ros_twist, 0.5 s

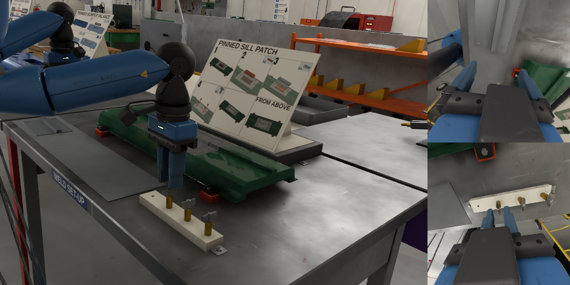R 322 -317 80, 0 0 -100, 2 -100 0, 24. L 337 279 127, 0 0 -100, 100 2 0, 94. Base. Camera -79 -892 399, 63 71 -32, 76 -64 7

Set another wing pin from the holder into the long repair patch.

right_twist: {linear: {x: -0.001, y: 0.001, z: -0.047}, angular: {x: 0.00, y: 0.00, z: 0.00}}
right_gripper: {position: 0.000}
left_twist: {linear: {x: 0.000, y: 0.000, z: 0.000}, angular: {x: 0.00, y: 0.00, z: 0.00}}
left_gripper: {position: 0.094}
cmd_vel: {linear: {x: 0.000, y: 0.000}, angular: {z: 0.000}}
